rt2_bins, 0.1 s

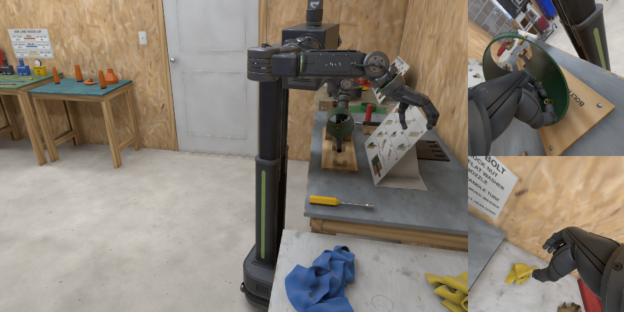R 459 -436 1253, 21 0 -98, 98 1 21, 45, tips 12 11 105, 18 67 105, 3 68 105, -11 68 102, -23 70 92. L 129 342 943, 0 0 -100, -10 100 0, 9, tips 15 -24 90, 15 -54 92, 5 -37 59, -8 -33 52, -18 -32 47. Base. Camera 409 -1439 1595, -41 80 -43, 90 44 -3

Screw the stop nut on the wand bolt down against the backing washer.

0 129 128 128 128 128 128 114 128 128 128 128 128 128 128 128 128 128 128 128 128 128 128 129 128 128 128 127 171 227 128 128 128 128 128 128 128 128 128 128 128 128 128 128 130 128 128 128
